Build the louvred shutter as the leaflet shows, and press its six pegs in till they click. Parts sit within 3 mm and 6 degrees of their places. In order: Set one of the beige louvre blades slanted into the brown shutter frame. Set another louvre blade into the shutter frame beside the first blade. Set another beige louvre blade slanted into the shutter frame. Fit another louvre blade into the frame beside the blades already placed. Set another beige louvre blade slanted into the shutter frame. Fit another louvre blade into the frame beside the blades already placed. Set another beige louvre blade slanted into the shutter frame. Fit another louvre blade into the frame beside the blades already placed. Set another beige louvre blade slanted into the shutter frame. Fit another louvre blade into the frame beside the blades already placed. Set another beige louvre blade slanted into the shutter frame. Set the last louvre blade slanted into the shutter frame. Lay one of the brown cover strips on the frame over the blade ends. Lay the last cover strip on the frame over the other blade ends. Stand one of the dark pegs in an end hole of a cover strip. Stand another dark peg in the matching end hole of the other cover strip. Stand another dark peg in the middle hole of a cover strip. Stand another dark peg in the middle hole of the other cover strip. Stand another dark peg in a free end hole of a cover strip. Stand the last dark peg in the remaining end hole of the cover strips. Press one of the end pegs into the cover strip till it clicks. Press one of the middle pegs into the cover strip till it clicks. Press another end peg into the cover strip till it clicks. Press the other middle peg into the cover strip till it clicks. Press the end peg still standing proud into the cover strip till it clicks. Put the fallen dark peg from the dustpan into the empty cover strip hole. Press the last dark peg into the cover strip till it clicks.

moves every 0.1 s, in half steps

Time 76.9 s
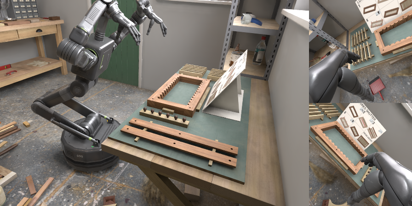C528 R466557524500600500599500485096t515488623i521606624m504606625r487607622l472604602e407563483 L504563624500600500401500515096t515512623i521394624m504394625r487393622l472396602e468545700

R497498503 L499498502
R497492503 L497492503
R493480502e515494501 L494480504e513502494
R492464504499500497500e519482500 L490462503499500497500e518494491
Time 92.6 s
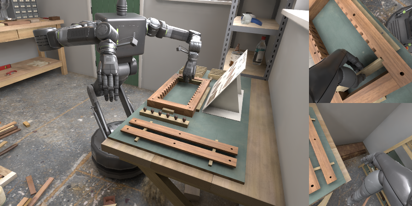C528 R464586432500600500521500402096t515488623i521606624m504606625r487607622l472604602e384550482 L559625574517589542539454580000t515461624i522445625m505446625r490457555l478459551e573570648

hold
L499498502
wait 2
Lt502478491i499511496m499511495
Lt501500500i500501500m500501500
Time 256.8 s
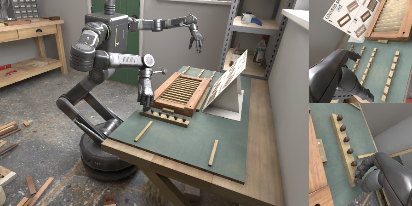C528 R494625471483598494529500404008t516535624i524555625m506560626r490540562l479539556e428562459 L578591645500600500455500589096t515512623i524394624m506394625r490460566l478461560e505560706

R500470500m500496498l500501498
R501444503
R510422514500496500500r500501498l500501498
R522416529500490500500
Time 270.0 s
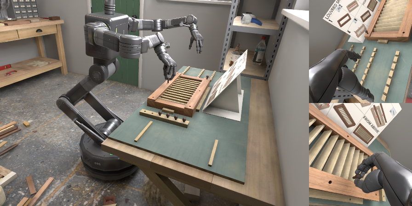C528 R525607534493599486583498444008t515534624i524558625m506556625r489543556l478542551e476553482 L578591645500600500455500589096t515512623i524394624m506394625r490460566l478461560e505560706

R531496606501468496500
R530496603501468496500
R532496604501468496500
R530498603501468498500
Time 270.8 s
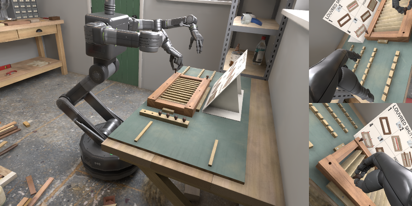C528 R538607575502599486599496484008t515534624i524558625m506556625r489543556l478542551e495553511 L578592645499600500455500589096t515512623i524394624m506394625r490460566l478461560e505560706

R528500596501470496500
R520512570501478496500
R511520542501488498500
R503518516
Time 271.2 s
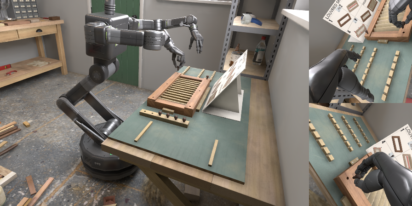C528 R544609594506599487600494503008t515534624i524558626m506556625r489543556l478542551e499554522 L578592645499600500455500589096t515512623i524394624m506394625r490460566l478461560e505560706

hold
hold
hold
hold
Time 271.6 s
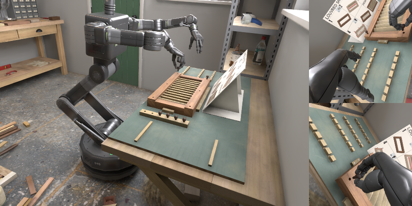C528 R545610594506599487600494503008t515534624i524558626m506556625r489543556l478542551e499554522 L578591645500600500455500589096t515512623i524394624m506394625r490460566l478461560e505560706

R499504497502500505500
R501508498504500508500
R501512498503500510500
R498512499501500509500
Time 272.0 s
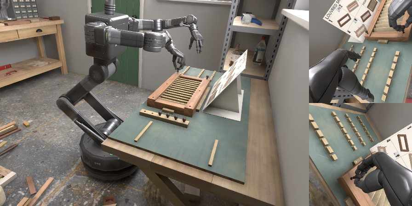C528 R545613594501599489600500503008t515534624i524558626m506556625r489543556l478542551e499556522 L578591645500600500455500589096t515512623i524394624m506394625r490460566l478461560e505560706

R498512499
R498512499
R499510497
R498506495
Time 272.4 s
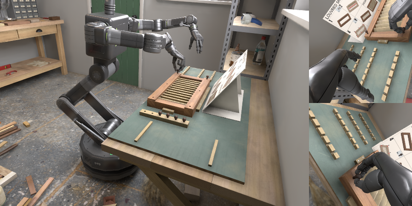C528 R545615594500599489600501503008t515534624i524558626m506556625r489543556l478542551e499557522 L578591645499600500455500589096t515512623i524394624m506394625r490460566l478461560e505560706

hold
hold
hold
Rt500504499i500498499m500498499
Rt500499500i500499500m500499500
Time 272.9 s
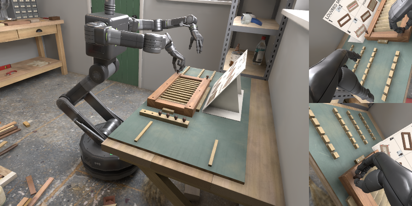C528 R545616594500599489600501503008t515534624i524558626m506556625r489543556l478542551e499557522 L578591645500600500455500589096t515512623i524394624m506394625r490460566l478461560e505560706

Ri500501500m500501500
Rt500499500i500502500m500502500
Rt500498500i500503500m500503500
Rt500497500i500503500m500503500
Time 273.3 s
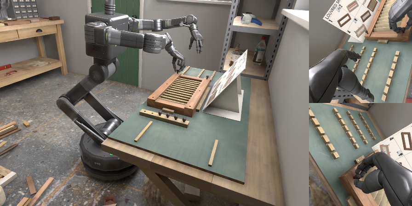C528 R545616594500599489600501503012t515532624i524560626m506558625r489543556l478542551e499557522 L578591645499600500455500589096t515512623i524394624m506394625r490460566l478461560e505560706

R498498499t500492500i500509500m500510500r500500502l500498503
Rm500510500r501497504l500499503
Rt500496500m500508500r500498506l501498506
Rr500499503l501499504
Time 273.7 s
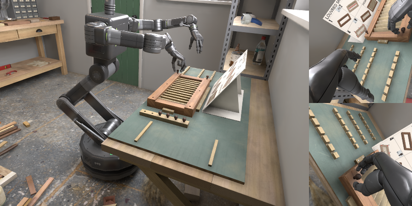C528 R545616594500599489600501503029t515524624i524568626m506568625r490540560l478540554e499557522 L578591645500600500455500589096t515512623i524394624m506394625r490460566l478461560e505560706

Rr500500502l500500503
Rr500500502l500500502
hold
Rr500500502
R499486497r500500502l501500501
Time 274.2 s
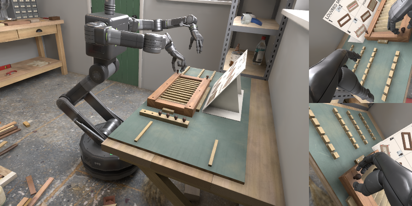C528 R545616594500599489600501503030t515524624i524569626m506569625r490540564l478540558e499557522 L578591645500600500455500589096t515512623i524394624m506394625r490460566l478461560e505560706

R499464497r500500502e501490498
R494452481500504500500
R485452450499514502500l500499501
R479466421499522502500
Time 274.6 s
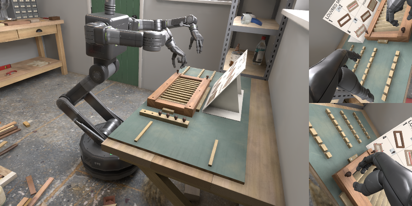C528 R544608590499599488600501499030t515524624i524569626m506569625r490540566l479539559e498554518 L578592645499600500455500589096t515512623i524394624m506394625r490460566l478461560e505560706

R475484402500528500500
R473498393500530500500
R474502392497530501500
R472504391497532503500
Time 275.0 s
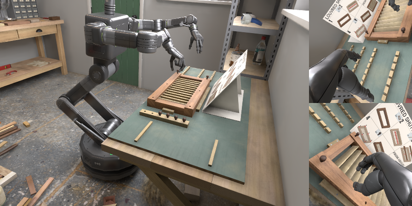C528 R538607566496599489597501476030t515524624i524569626m506569625r490540566l478539560e492552503 L578591645500600500455500589096t515512623i524394624m506394625r490460566l478461560e505560706

R472502391497532503500
R472502391497532501500
R472502391497532501500
R472504391497530501500
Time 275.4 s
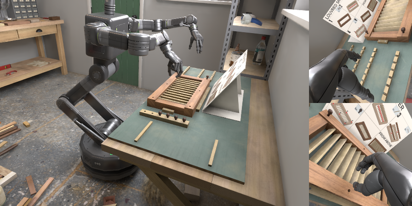C528 R532607544492599489589502454030t515524624i524569626m506569625r490540566l478539560e483552489 L578591645500600500455500589096t515512623i524394624m506394625r490460566l478461560e505560706

R472502391497530501500
R472502391497532501500
R472502391497532501500
R474502392499530502500
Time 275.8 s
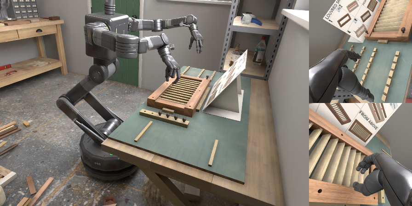C528 R527608521489599490576502436030t515524624i524569626m506569625r490540566l478539560e471552477 L578591645500600500455500589096t515512623i524394624m506394625r490460566l478461560e505560706

R472502391499530502500
R472502391497532501500
R472504391497532501500
R472504391497530501500
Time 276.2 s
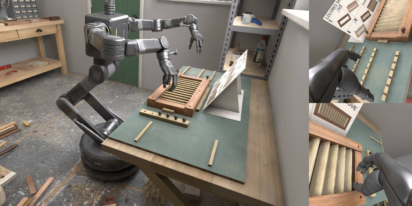C528 R521609499486599492560502420030t515524624i524569626m506569625r490540566l478539560e458553468 L578591645500600500455500589096t515512623i524394624m506394625r490460566l478461560e505560706

R472502391497530501500
R474502392497532501500
R472502391497532501500
R473508395497530501500
